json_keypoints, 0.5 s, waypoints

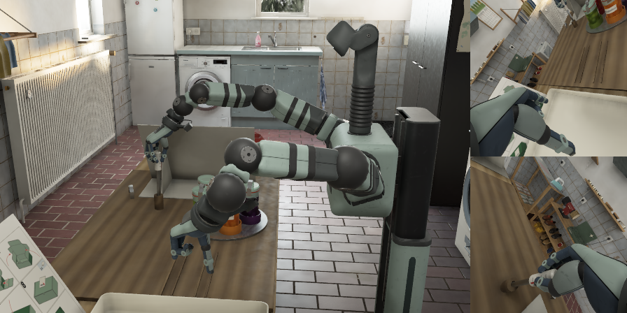R 692 -129 193, 0 0 -100, 92 39 0, 9, tips 13 25 104, 20 43 104, 5 51 106, -8 34 52. L 449 549 212, 0 0 -100, -87 50 0, 55, tips 12 7 104, 12 -86 105, 5 -36 62, -8 -34 55. Base. Camera 277 1408 720, 9 -95 -31, -100 -10 0
{"right": {"points": [692.2, -129.3, 312.9, 678.6, -135.1, 192.9, 705.6, -123.5, 192.9], "thumb": [13.4, 24.9, 104.4], "index": [19.8, 42.5, 104.4], "middle": [5.1, 51.4, 105.6], "ring": [-8.4, 34.2, 51.6]}, "left": {"points": [449.7, 548.4, 331.7, 416.7, 567.4, 211.8, 481.9, 529.8, 211.5], "thumb": [12.2, 6.9, 104.3], "index": [12.4, -85.6, 104.9], "middle": [5.0, -36.4, 62.3], "ring": [-8.2, -33.6, 55.2]}, "base": [0.0, 0.0, 0.000]}

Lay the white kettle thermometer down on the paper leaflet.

{"right": {"points": [692.5, -129.3, 325.6, 683.1, -133.2, 205.7, 701.5, -125.3, 205.6], "thumb": [13.4, 36.6, 101.3], "index": [19.1, 40.1, 103.4], "middle": [4.6, 41.4, 101.9], "ring": [-8.4, 34.2, 49.4]}, "left": {"thumb": [12.2, 7.6, 104.4], "index": [12.4, -85.1, 105.2], "middle": [5.1, -36.4, 61.7], "ring": [-8.2, -33.8, 55.1]}, "base": [0.0, -0.2, 0.000]}
